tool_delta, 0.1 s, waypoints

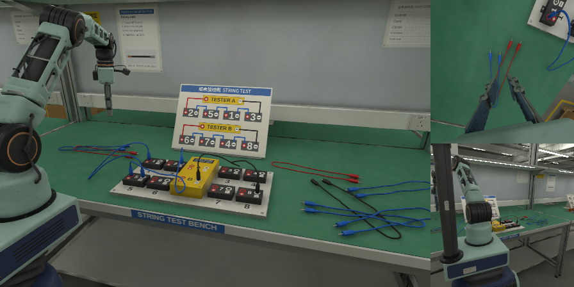R -457 312 1166, -6 100 -2, 32 0 -95, 28. Base. Camera 1357, 0 37 93, 100 1 0

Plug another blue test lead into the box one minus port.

R500501500500498500500 B501508500
